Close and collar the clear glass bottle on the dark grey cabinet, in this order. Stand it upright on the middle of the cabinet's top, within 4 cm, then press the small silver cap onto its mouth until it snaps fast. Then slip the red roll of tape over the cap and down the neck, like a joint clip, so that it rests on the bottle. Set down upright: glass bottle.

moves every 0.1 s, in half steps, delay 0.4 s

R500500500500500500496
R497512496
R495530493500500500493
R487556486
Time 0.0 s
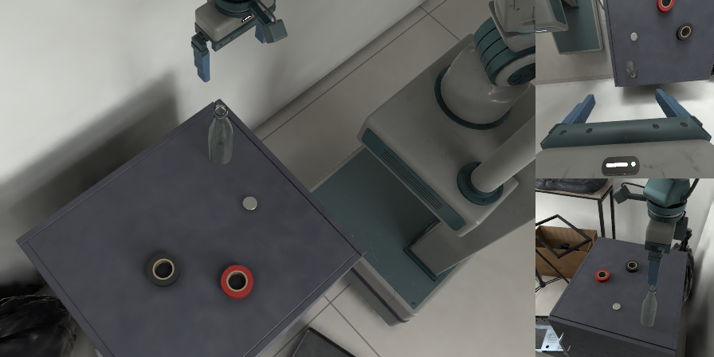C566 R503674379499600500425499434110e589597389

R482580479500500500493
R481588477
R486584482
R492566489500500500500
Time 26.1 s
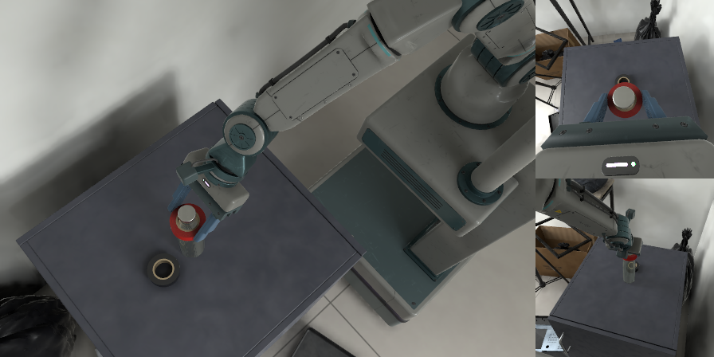C566 R485716322455581461434500575060e575612365

hold
hold
R500488502
R500468502
R505440503
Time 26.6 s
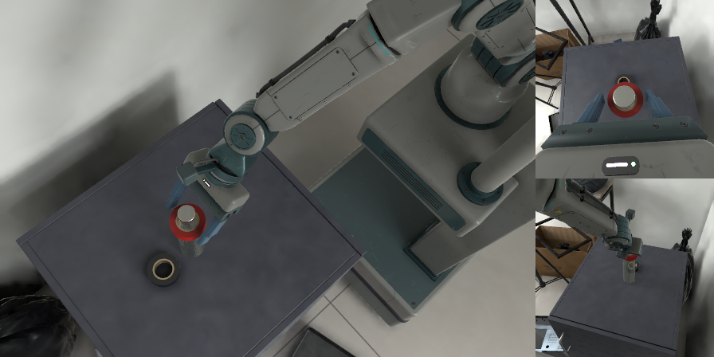C566 R485716322455581461434500575095e575612365

R512414508
R517404515
R520410521
R520430519
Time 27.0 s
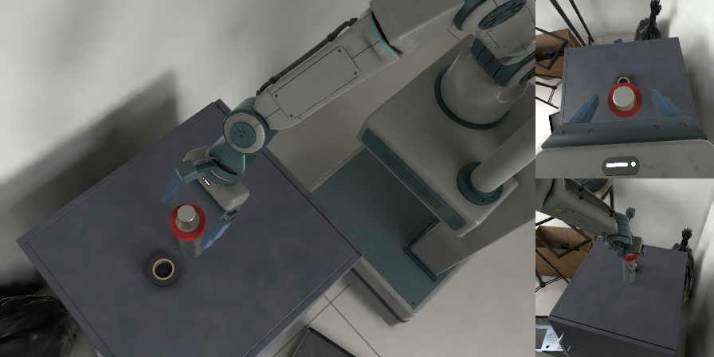C566 R485712322456581461434500575095e579610365

R517452515
R510472508
R503488504
R500496500
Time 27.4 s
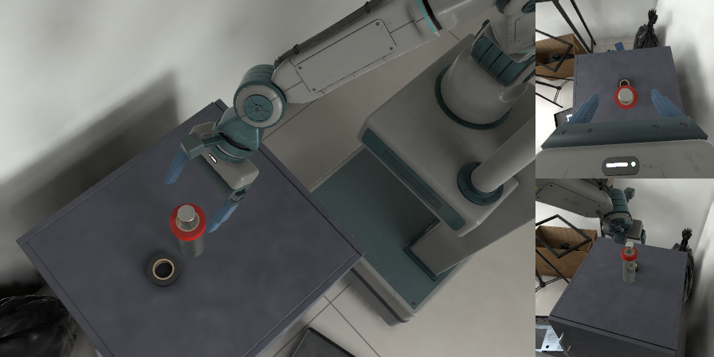C566 R489694325455581461434500575095e590602367

hold
hold
hold
hold
